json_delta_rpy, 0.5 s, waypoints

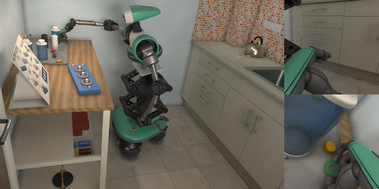R 675 -516 842, 1 -1 -100, 93 -36 1, 20, tips 17 22 106, 17 70 107, 6 44 65, -10 41 58, -21 40 53. L -112 350 433, -77 32 -55, 60 63 -48, 96, tips 15 12 123, 21 -106 124, 4 -106 125, -13 -107 122, -28 -104 102. Base. Camera 640 1774 1532, -30 -83 -47, -95 28 12

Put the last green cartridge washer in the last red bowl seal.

{"right": {"position": {"x": -0.7, "y": 1.3, "z": 88.2}, "rotation": {"roll": 0.0, "pitch": -0.1, "yaw": 0.0}, "grip": 0.05, "thumb": {"thumb_x": 0.1, "thumb_y": 2.7, "thumb_z": -1.0}, "index": {"index_x": 0.0, "index_y": -3.5, "index_z": -1.0}, "middle": {"middle_x": 0.0, "middle_y": 0.4, "middle_z": -0.7}, "ring": {"ring_x": -0.6, "ring_y": 0.4, "ring_z": -0.4}, "little": {"little_x": 0.2, "little_y": 0.4, "little_z": -0.4}}, "left": {"position": {"x": 0.0, "y": 0.2, "z": 0.1}}, "base": {"forward": 0.1, "left": -0.1, "turn_left": 0.0}}
